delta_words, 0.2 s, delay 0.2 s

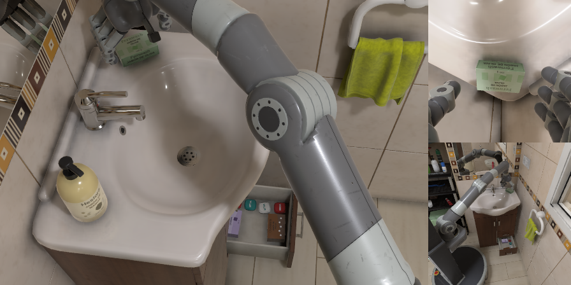R -212 802 808, -14 95 28, -89 0 -46, 114, tips 0 -69 176, 30 67 178, 0 68 178, -30 67 178. Camera 1709, -4 84 54, 100 5 0

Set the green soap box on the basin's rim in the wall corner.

R right 37 up 45 near 56 tipaway 0 open 2t500499500i500501500m500501500r500501500
